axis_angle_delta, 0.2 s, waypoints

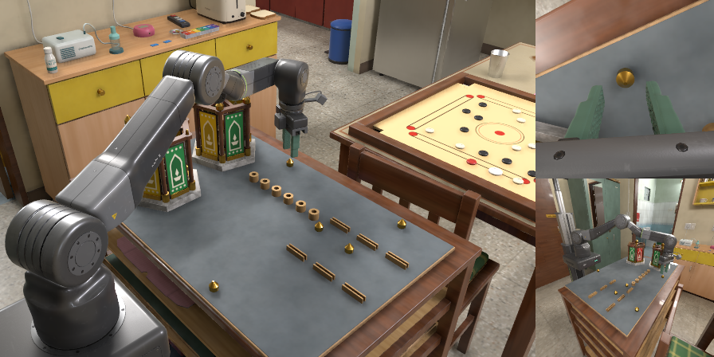R 798 197 68, 0 0 -100, -33 -94 0, 40. Base. Camera -136 -717 830, 57 61 -55, 74 -68 0

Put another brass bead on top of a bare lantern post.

position: 0.0 0.0 -0.8; rotation: 0.05 -0.57 -0.82 0.1
base: 0.0 0.0 0.0
